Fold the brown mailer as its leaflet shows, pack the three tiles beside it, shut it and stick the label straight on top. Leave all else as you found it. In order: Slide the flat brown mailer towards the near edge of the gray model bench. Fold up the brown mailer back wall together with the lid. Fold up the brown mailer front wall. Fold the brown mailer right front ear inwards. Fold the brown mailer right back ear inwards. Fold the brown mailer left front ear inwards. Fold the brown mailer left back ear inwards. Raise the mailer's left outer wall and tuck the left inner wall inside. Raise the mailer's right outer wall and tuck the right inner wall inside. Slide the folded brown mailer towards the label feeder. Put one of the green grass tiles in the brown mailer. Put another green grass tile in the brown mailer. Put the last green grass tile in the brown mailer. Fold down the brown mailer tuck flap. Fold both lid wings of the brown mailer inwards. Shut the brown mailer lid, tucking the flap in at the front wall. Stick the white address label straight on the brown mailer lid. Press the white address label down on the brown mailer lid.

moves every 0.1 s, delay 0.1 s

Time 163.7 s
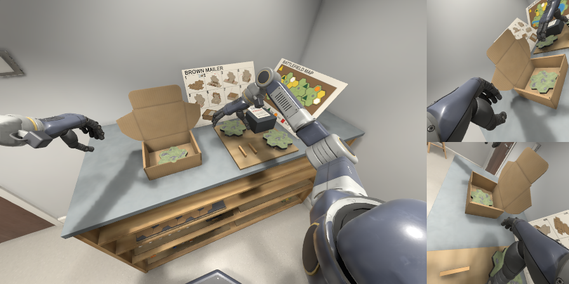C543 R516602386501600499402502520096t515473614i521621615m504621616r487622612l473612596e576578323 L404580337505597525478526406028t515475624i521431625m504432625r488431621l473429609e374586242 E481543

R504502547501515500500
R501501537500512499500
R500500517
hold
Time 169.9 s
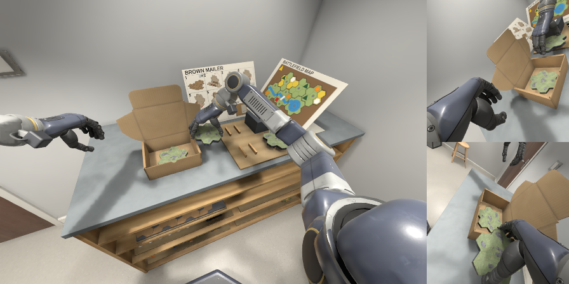C543 R486602371502600500400502496096t516488621i521605624m504601626r488597622l472598606e563579328 L404580337506597525478526406028t515475624i521431625m504432625r488431621l473429609e375586242 E481543

R449502486500495501500e465495508
R449502487500495500500
R450502487501495500500t498506502i500493502m500497500l501498501
R454502488501496501500
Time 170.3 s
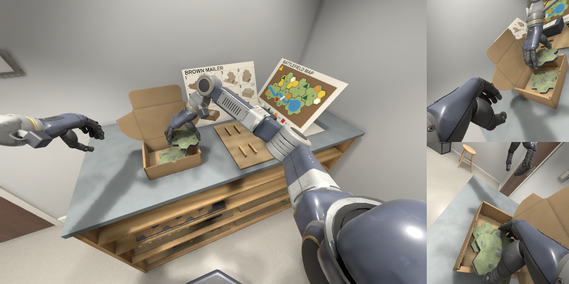C543 R463603365502600500401502488096t516488622i521604624m504601626r488597622l472598606e548577331 L404580337506597525478526406028t515475624i521431625m504432625r488431621l473429609e375586242 E481543

R472501492
Rt500508502i500493501m500497500r500501500
R502499500
hold
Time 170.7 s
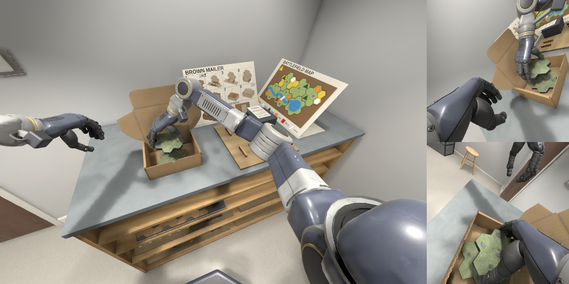C543 R450604362502600500401502484096t514488622i521603625m504600626r488597622l473596606e538576332 L404580337506597525478526406028t515475624i521431625m504432625r488431621l473429609e375586242 E481543

Rt499504501l500499500
R501499499500499500500t499501500i500494502m500498500r500501499
Rt499499499m500499500r500502499
Rt500498499i500495501
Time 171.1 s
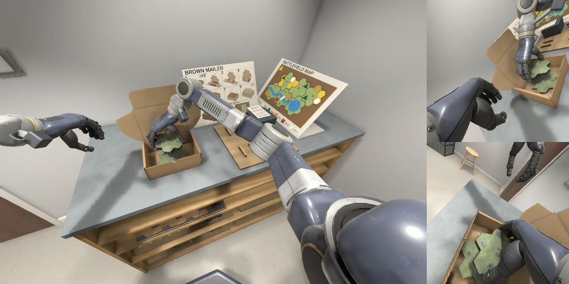C543 R450604362502600500401502484096t515489623i521603624m504600626r488598622l473595607e537576331 L404580337506597525478526406028t515475624i521431625m504432625r488431621l473429609e375586242 E481543

Ri500496501r499500500
Rt501504501i500495501r500499500
Rt501510503i499494502m500498500r500498500
R502500499t501510503i499493501
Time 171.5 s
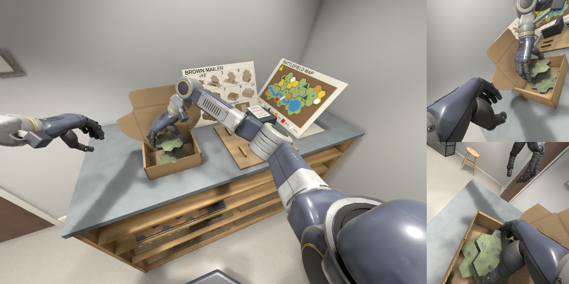C543 R450604362502600500401502483096t515486622i521601625m504600626r487599622l473595606e537576331 L404580337506597525478526406028t515475624i521431625m504432625r488431621l473429609e375586242 E481543

Rt500509502i499493501m500497500r500498500
Rr500498500
Rt499506501i500494501l500500501
Rt499502500i500494501m501498500
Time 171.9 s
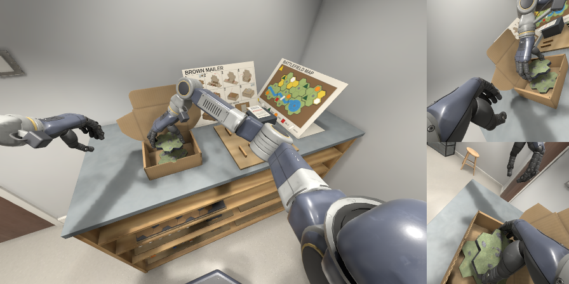C543 R450604362502600500401502483096t516490623i521602624m504600626r487597621l473595606e538576331 L404580337506597525478526406028t515475624i521431625m504432625r488431621l473429609e375586242 E481543

R500507499t499499499i500495501m501499500r500499500
R499520499t499498499i500496501
R499529499t500498499m500501500e500513497
R500532499t500504501i500495501m500499500r500499500e501513497
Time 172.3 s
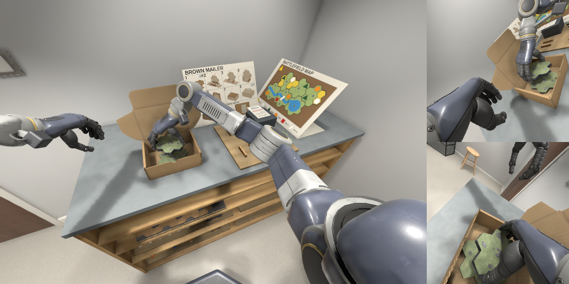C543 R450609362502600500401502483096t515488622i521600625m504599625r488596621l473595607e537578331 L404580337506597525478526406028t515475624i521431625m504432625r488431621l473429609e375586242 E481543

R501528499t500510503i500494501m500498500r500498500
R501521499i500494501
R501515499m500496500r500498500
R501511499t501513504i499488501m500491500r500498500l500497501
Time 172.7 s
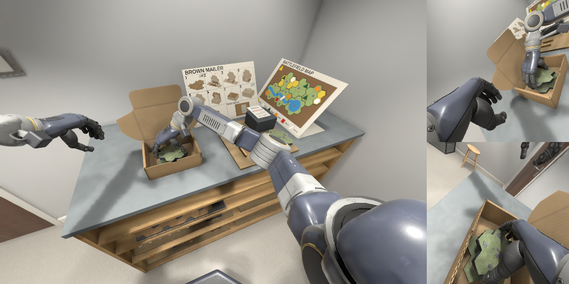C543 R449621362502600500401502483096t515488622i522600625m504599625r488594621l473595607e538584329 L404580337506597525478526406028t515475624i521431625m504432625r488431621l473429609e375586242 E481543

R501506500t501510503i499490500m500493500l500494502
R501502500t501508503i499491501l500495502
Rt500507502i499493501m500496500r500499500
Rt500506502m500497500
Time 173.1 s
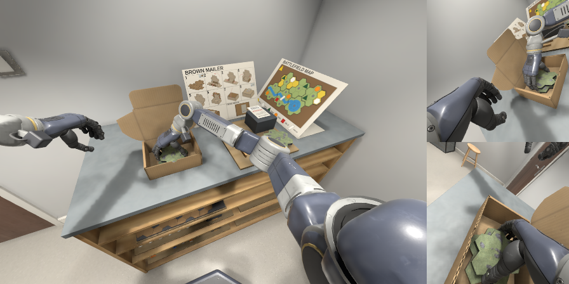C543 R449624362502600501401502483095t515487623i521597624m504596625r488593621l472590609e538585329 L404580337506597525478526406028t515475624i521431625m504432625r488431621l473429609e375586242 E481543

Ri500494501
Rt500503501i500497500m500499500
Rt500501500i500501500m500501500
Rt500499500i500502500m500502500r500502500l500501500
Rt500497498i500503500m500503500r500504500l500503499
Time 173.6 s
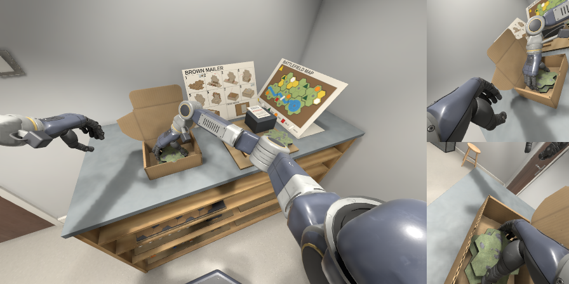C543 R449624362502600501401502483096t515485622i522597625m503596625r488592621l473590609e538585329 L404580337506597525478526406028t515475624i521431625m504432625r488431621l473429609e375586242 E481543

Rt500496498i500503500m500504500r500505500l500504498
Rt501494496i500510499m500512499r500512500l500510496
Rt500489493i499520491m501518494r500524493l500521488
Rt501486491i499515492m501520491r500522492l499525484
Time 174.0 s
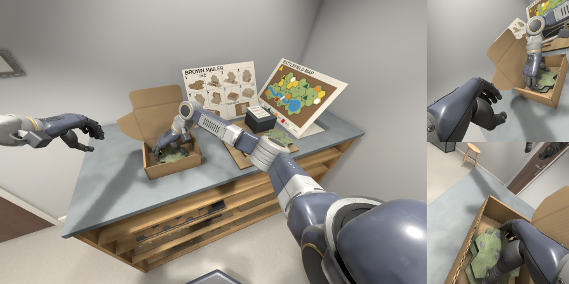C543 R449624362502600500401502483096t515480620i522603624m503602625r488598622l473593608e538585329 L404580337506597525478526406028t515475624i521431625m504432625r488431621l473429609e375586242 E481543

Rt498492495i500512492r500513493
Rt500500499i500505496r500507495
Ri500503498
Rl500501499
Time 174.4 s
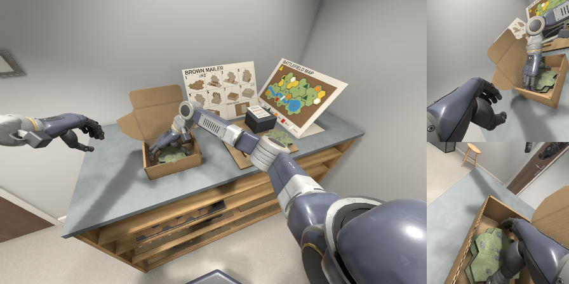C543 R449624362502600500401502483096t514470613i521620615m504621616r488620614l472617592e538585329 L404580337506597525478526406028t515475624i521431625m504432625r488431621l473429609e375586242 E481543

R501498499
hold
hold
hold
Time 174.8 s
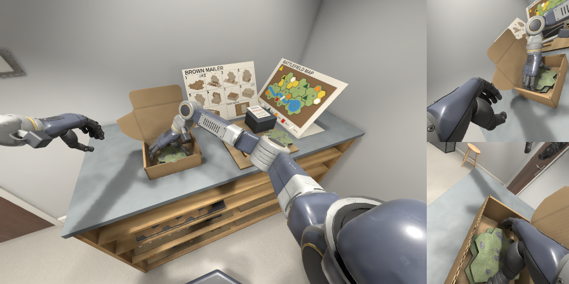C543 R449624362502600500401502483096t515473614i521621614m504622616r487622612l472618592e538585329 L404580337506597525478526406028t515475624i521431625m504432625r488431621l473429609e375586242 E481543

R501493499
R501483499
R501472499
R502463499e498479506
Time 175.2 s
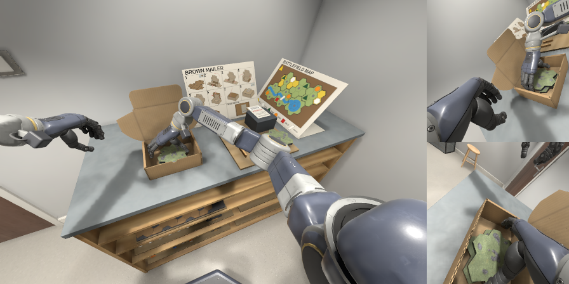C543 R450619362502600500401502483096t515473614i521621614m504622616r487622612l472618592e538584329 L404580337506597525478526406028t515475624i521431625m504432625r488431621l473429609e375586242 E481543

R509462500
R520468503
R532479506500499500500
R543489507
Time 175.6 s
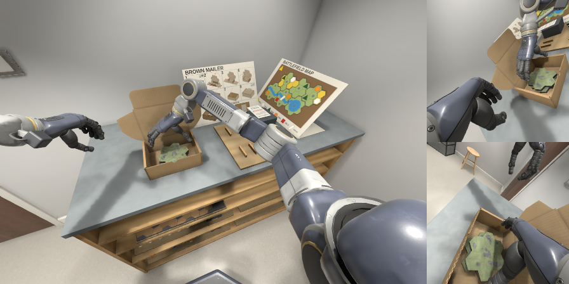C543 R455604363502600501401502483096t515473614i521621614m504622616r488622612l472618592e541576332 L404580337506597525478526406028t515475624i521431625m504432625r488431621l473429609e375586242 E481543

R549494508e533502497
R551496509499499500500e532500496
R550497508
R549498507500499500500
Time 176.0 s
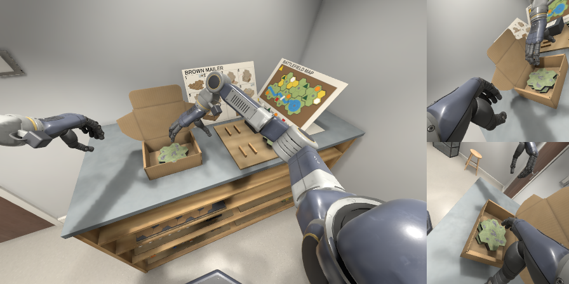C543 R476602367501600500402501482096t515473614i521621614m504622616r488622612l472618592e554577330 L404580337506597525478526406028t515475624i521431625m504432625r488431621l473429609e375586242 E481543

R550499506
R550500505500499499500e526502491
R550500505500498499500e525498491
R550500505
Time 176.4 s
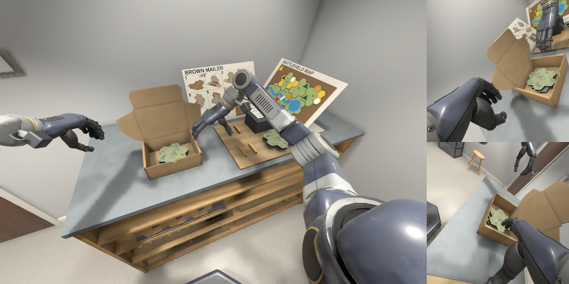C543 R498602370502600501402502480096t515473614i521621614m504622616r488622612l472618592e567579326 L404580337506597525478526406028t515475624i521431625m504432625r488431621l473429609e375586242 E481543

R550500505500499500500
R550501505
R550501505499499500500e518496491
R550500505499498499500e517492491
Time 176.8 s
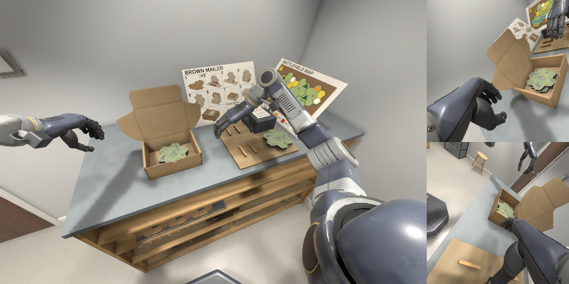C543 R520602373501600501402501479096t515473614i521621614m504622616r488622612l472618592e578580321 L404580337506597525478526406028t515475624i521431625m504432625r488431621l473429609e374586242 E481543

R549500504
R549500504500499499500
R550500505500499500500
R550500505500499500500
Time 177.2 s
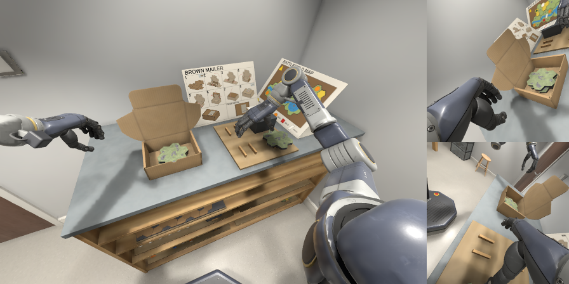C543 R543602375502600500403502476096t515473614i521621614m504622616r488622612l472618592e585577317 L404580337506597525478526406028t515475624i521431625m504432625r488431621l473429609e374586242 E481543

R549500505e507486498
R549500505501499499500e505483500
R538499503e502485503
R517499500500499500500
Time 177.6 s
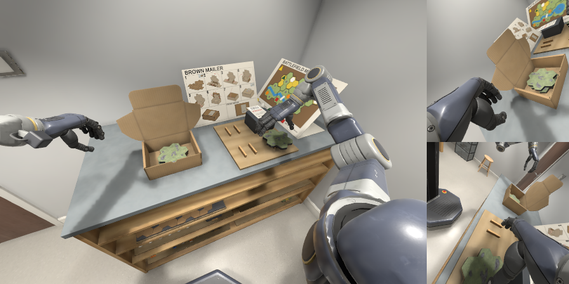C543 R564603378501600501403501475096t515473614i521621614m504622616r488622612l472618592e588572316 L404580337506597525478526406028t515475624i521431625m504432625r488431621l473429609e374586242 E481543

R502499499
hold
hold
hold
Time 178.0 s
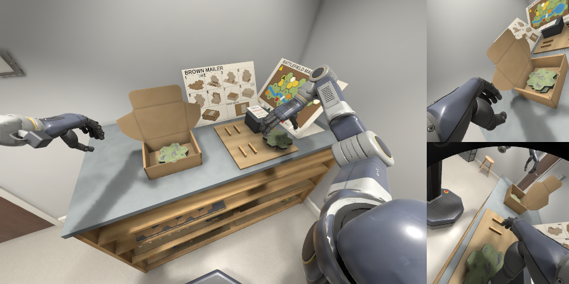C543 R566603378501600500403501474096t515473614i521621614m504622616r488622612l472618592e588570316 L404580337506597525478526406028t515475624i521431625m504432625r488431621l473429609e374586242 E481543

hold
R499500499
R498500499
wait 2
R500499498
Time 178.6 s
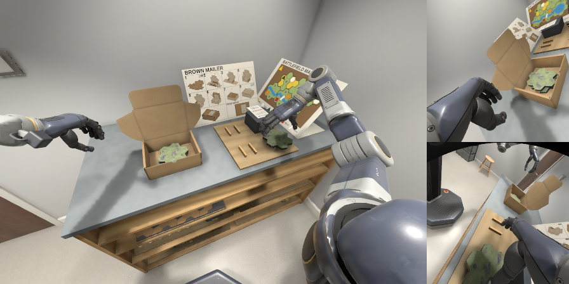C543 R566603379501600500403501474096t515473614i521621614m504622616r488622612l472618592e588570316 L404580337506597525478526406028t515475624i521431625m504432625r488431621l473429609e374586242 E481543

B501499500
B505493500
B512485500
B515482500
B510487500
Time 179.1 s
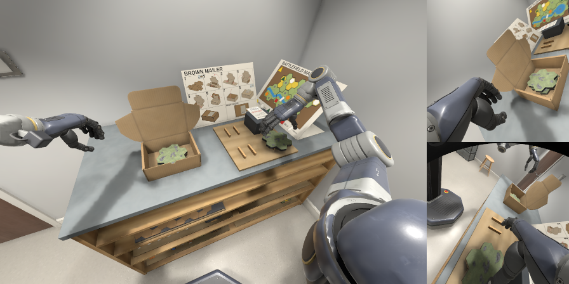C542 R566602379502600501403502474096t515473614i521621614m504622616r488622612l472618592e589571318 L404580337506596526478526406028t515475624i521431625m504432625r488431621l473429609e375586244 E481543

hold
hold
R496493492501500499500
hold
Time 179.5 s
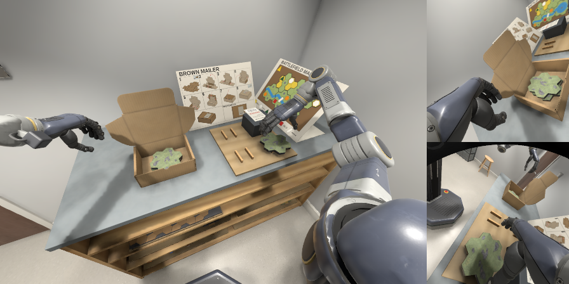C543 R566603378501600500403501474096t515473614i521621614m504622616r488622612l472618592e588571315 L403580336505597525478526406028t515475624i521431625m504432625r488431621l473429609e374586241 E480543

hold
hold
hold
hold
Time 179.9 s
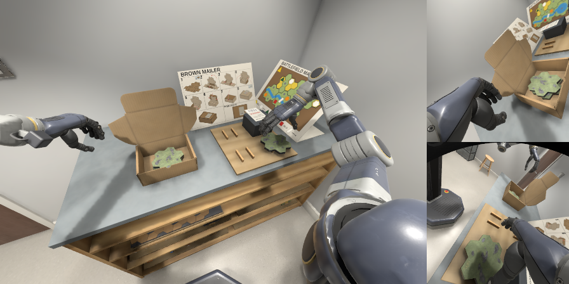C543 R566603378502600500403502474096t515473614i521621614m504622616r488622612l472618592e588570316 L404580337506597525478526406028t515475624i521431625m504432625r488431621l473429609e374586242 E481543

hold
R500501498m500500499l500501499
R501512499t500497498i500502498m500502498r500501499l499502498
R503522500500499500500
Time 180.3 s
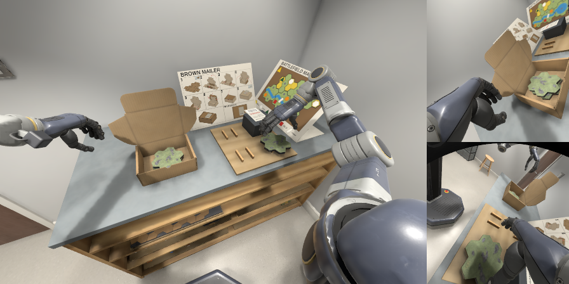C543 R566603378502600500403502474096t515473614i521621614m504621616r488622612l472618592e588571316 L404580337506597525478526406028t515475624i521431625m504432625r488431621l473429609e374586242 E481543

R504526499i500502499
R503525499
R502521499501499500500
R501517498
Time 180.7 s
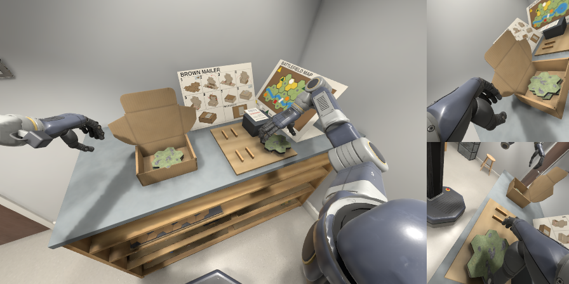C543 R567614379502600500404502473096t515470612i521623613m504623614r487623611l471619590e588576315 L404580337506597525478526406028t515475624i521431625m504432625r488431621l473429609e374586242 E481543

R500514498
R500511499
R500506499
hold
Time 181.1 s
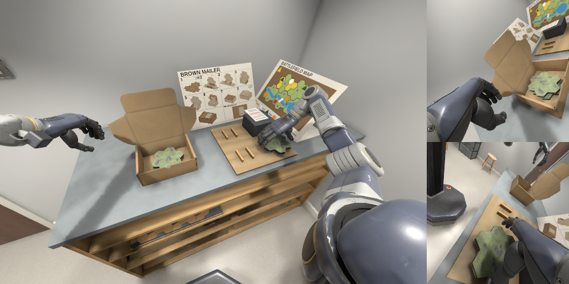C543 R568621379502600501404502473096t515470612i521623613m504624614r487623611l471619590e587579315 L404580337506597525478526406028t515475624i521431625m504432625r488431621l473429609e374586242 E481543

hold
hold
Rt500506504i500490507m500491506r500492506l501492507
Rt500510507i500487509m500488509r500488508l501488510
Ri500486509m500488508r500488508l501488509
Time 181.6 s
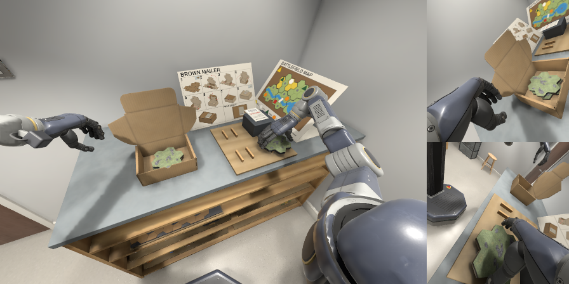C543 R568621378502600501404502473096t515473614i521619616m504620617r487620614l472615594e587579314 L404580337506597525478526406028t515475624i521431625m504432625r488431621l473429609e374586242 E481543

Rt500507504i500486507m500488506r500488506l500490507
Rt501500500i500496501m500500499r500494504l500498501
Rt500498498i500495502m500502499
Rt500503500i499495501m500502498
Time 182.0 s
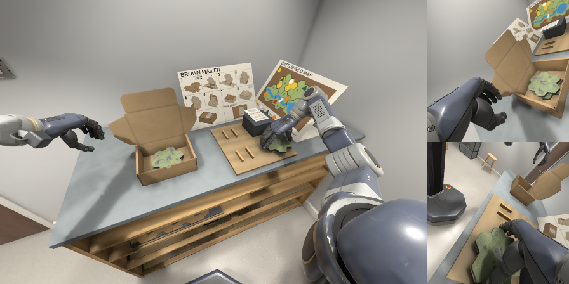C543 R568621379501600501404502473096t515476617i521611622m504609623r488607621l472603603e587579315 L404580337506597525478526406028t515475624i521431625m504432625r488431621l473429609e374586242 E481543

Rt500507502i500496501
Rt500509504i500495502m500494503r500498500l500499501
Rt500511504i500492503m500495502r500495500l500497502
hold
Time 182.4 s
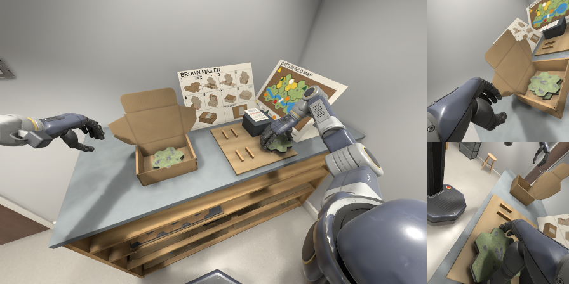C543 R568621379501600501404502473096t515479618i521610622m504608623r488606622l472604602e587579315 L404580337506597525478526406028t515475624i521431625m504432625r488431621l473429609e374586242 E481543

Rt499507502
hold
hold
hold
hold
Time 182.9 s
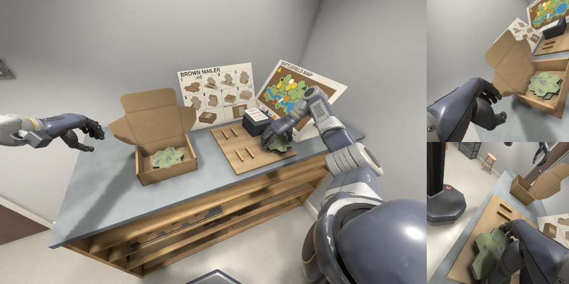C543 R568621379501600501404502473096t515482619i521608623m504605624r488602622l472602604e587579315 L404580337506597525478526406028t515475624i521431625m504432625r488431621l473429609e374586242 E481543

R500500499
R500498499t500508503i500490503m500496502r500496500l500497502
R500492498
R499483498
R494475498t500510502m500497500r500498500l500498501e502487502
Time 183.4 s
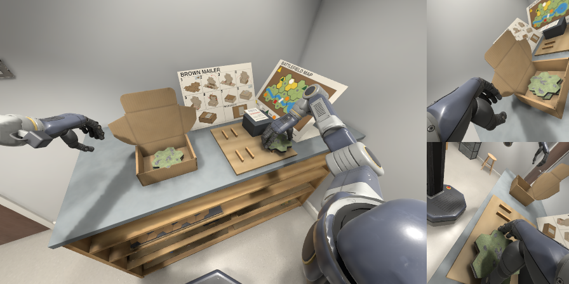C543 R568619378502600501404502473096t515485621i521602625m504603626r488599622l472599605e587579315 L404580337506597525478526406028t515475624i521431625m504432625r488431621l473429609e374586242 E481543

R487469497t500507502i500496501r500502500l500502499
R479466495500501500500m500498500r500505500l500504498
R471466494t500493500i500509498m500502500
R464472493500501500500t500496501e498492504
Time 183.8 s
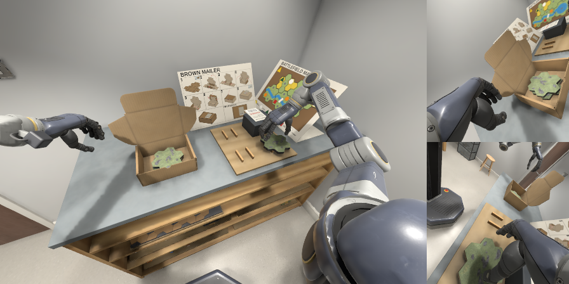C543 R561605377502600501404502473088t515493623i521593628m504600626r488601622l472600604e588574315 L404580337505597525478526406028t515475624i521431625m504432625r488431621l473429609e374586242 E481543

R457485492t500499501e498496503
R465495493500501500500e497501502
R484499496t500503501
hold
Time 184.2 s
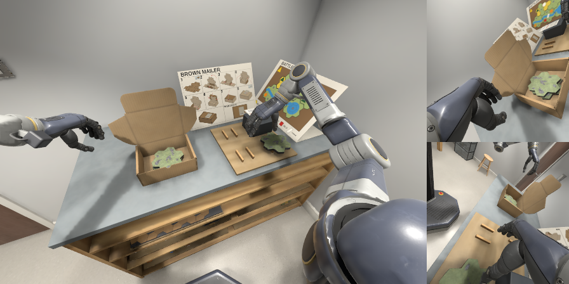C543 R546599375503600501403503474096t515490624i521601626m504602626r488603622l472602604e588573316 L404580337506597525478526406028t515475624i521431625m504432625r488431621l473429609e375586242 E481543

R501500499
hold
hold
R516503502500501501500t500494498i500508497m500507498r500507498l500504498
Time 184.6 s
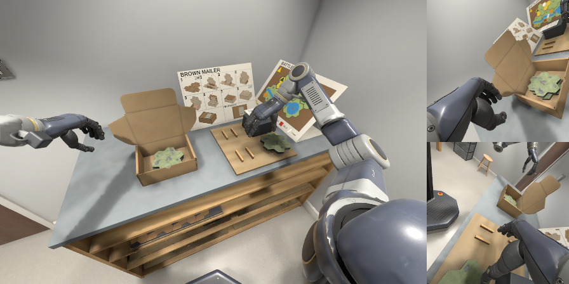C543 R545600375502600501403502475095t515491624i521601626m504602626r488603622l472602604e588573316 L404580337506597525478526406028t515475624i521431625m504432625r488431621l473429609e374586242 E481543

R532507505499503503500t500485493i500515492m500516492r500514494l500510493
R538510506499503504500t505479489i500519489m500519490r500517491l500514489
R536511506499503503500t500484490i500515490
R529512505500502502500i500510493m500508495r500507494
